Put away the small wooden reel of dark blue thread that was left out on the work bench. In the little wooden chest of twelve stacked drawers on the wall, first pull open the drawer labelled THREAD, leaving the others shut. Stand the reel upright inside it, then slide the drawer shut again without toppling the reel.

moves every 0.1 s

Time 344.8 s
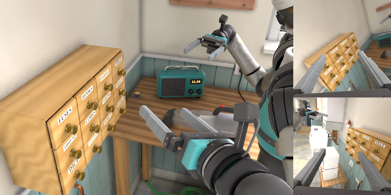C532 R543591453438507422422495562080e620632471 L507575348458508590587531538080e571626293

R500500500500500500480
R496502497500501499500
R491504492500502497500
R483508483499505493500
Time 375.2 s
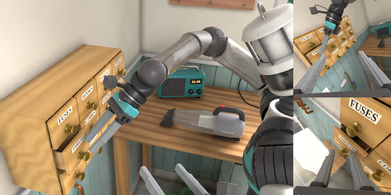C532 R464620369436570467454500589035e549574439 L507613348458508590587531538080e571664293

R486500505
R490500504
R493500502
R495499501
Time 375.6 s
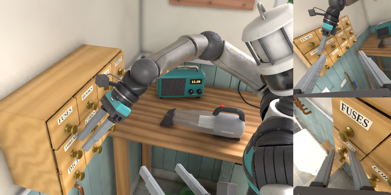C532 R460620370436570467454500589035e547577438 L507613348458508590587531538080e571664293

R497499501
R498500501
R498500501
hold
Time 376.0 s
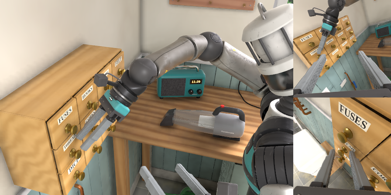C532 R460620371436569467454500589034e547577438 L507613348458508590587531538080e571664293

R497500501
hold
R496500501
hold
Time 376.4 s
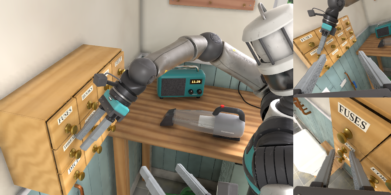C532 R459620371436570467454501589034e546578438 L507613348458508590587531538080e571664293

R496500501
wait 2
R501500499
R508500498500500501536
R520498497
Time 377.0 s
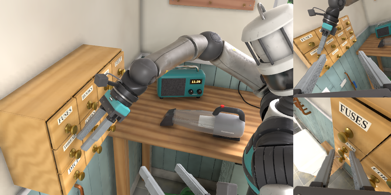C532 R461620370436569467454500589035e547576439 L507613348458508590587531538080e571664293

R530496497500500500500
R533493500
R532493504
R524494505
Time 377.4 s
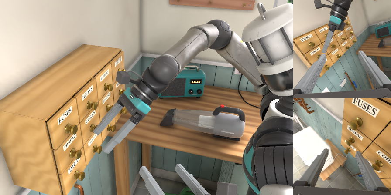C532 R474618371436569467455500589070e554568444 L507613348458508590587531538080e571664293

R516496503e510489506
R507498500
R502499500
hold
